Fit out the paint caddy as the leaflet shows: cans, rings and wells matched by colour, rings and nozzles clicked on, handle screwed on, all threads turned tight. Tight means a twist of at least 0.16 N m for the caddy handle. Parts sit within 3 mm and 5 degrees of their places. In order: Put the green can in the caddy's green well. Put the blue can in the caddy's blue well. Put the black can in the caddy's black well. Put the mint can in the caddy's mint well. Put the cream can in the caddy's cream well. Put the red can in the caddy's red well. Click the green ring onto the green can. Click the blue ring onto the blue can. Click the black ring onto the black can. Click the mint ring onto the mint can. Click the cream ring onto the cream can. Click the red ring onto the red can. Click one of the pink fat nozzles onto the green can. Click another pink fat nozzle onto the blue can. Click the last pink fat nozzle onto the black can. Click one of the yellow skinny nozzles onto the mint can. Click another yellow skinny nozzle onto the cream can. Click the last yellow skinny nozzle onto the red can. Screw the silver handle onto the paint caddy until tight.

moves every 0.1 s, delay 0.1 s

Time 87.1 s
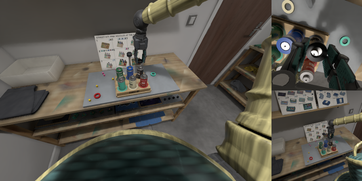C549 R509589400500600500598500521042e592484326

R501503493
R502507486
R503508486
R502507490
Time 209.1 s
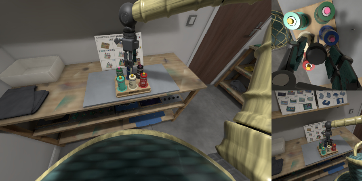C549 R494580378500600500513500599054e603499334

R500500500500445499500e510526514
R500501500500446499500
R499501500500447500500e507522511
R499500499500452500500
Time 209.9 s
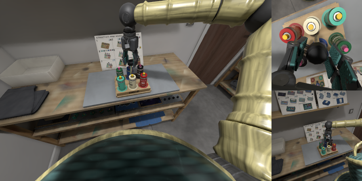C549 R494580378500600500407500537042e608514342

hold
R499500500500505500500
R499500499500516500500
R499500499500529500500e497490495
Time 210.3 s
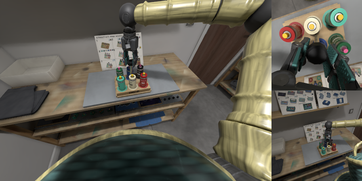C549 R494580378500600500409500542042e608512341

R499500500500542500500
R499500500500551500500e494481491
R499500500500554500500
R499500500500554500500e492477488
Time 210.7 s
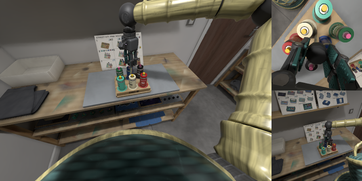C549 R494580378500600500454500589042e605504337

R499500500500554500500
R499500500500554500500e489476487
R499500500500554500500
R499500501500554500500e486475485
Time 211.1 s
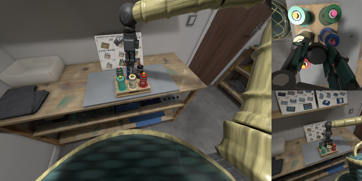C549 R494581378500600500534500594042e601494331

R499500501500553500500
R499499501500554500500e483474483
R499499501500554500500
R499499501500554500500e478473480
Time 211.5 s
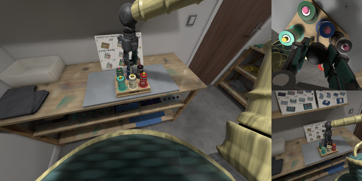C549 R494581378500600499592500540042e593483324

R499499501501554500500
R499499501501553500500e473473478
R499499501501553500500
R500499501501552500500e469475477
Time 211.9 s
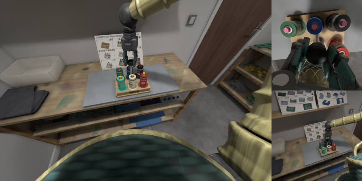C549 R494581378500600499592500461041e582471315

R500499501501548499500
R500499500500542499500e470482480
R500499500500536499500
R500499500500530499500
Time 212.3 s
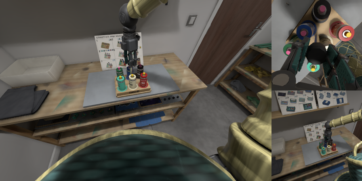C549 R494581378499600500546500411041e570464306

R500499500500524499500e481491488
R500499500500520499500
R500499500500516500500
R500499500501513500500
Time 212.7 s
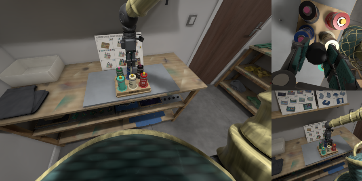C549 R494580378500600500512500401041e563460302

R500499500500512499500
R500499500500509499500
R500499500501506499500
R500499500501504500500e499499499
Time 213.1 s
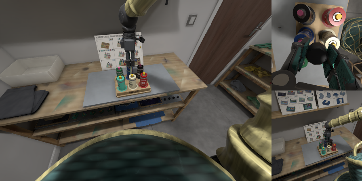C549 R494580378500600500498500400041e559459300

R500499500501503500500
R500499500500503500500
R500499500501503500500
R500499500501503500500
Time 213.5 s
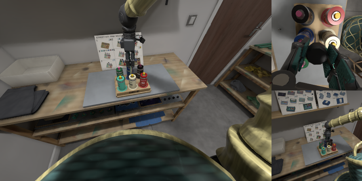C549 R494581378500600500494500400041e559459300

hold
hold
R500499500501501500514
hold
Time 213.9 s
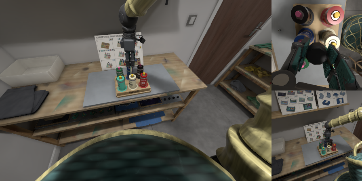C549 R494581378500600500493500400042e559459300

hold
R500500499500500500500
R500496499500500500514
R500487500
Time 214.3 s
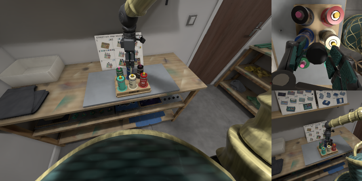C549 R494580378500600500492500400059e559459299

R499475500
R499463499e508493487
R500459499e509493486
R501462500e507494487
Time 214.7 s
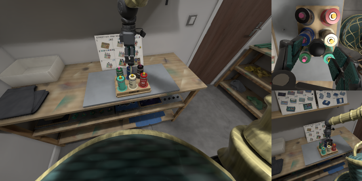C549 R494568378500600500492500400070e562456294

R500470500e504496490
R499479500e502498494
R500487500e501499497
hold
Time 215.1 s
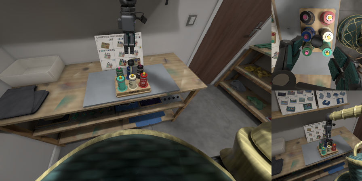C549 R494556378500600500492500400070e564454290

hold
hold
hold
hold
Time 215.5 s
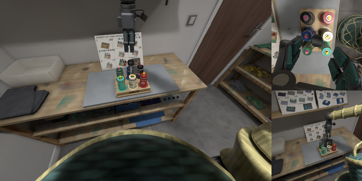C549 R494556378500600500492500400070e564454290

hold
hold
hold
hold
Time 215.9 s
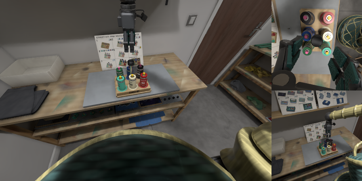C549 R494556378500600500492500400070e564454290

hold
hold
hold
hold
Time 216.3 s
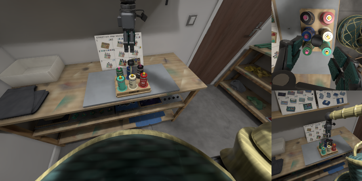C549 R494556378500600500492500400070e564454290

done
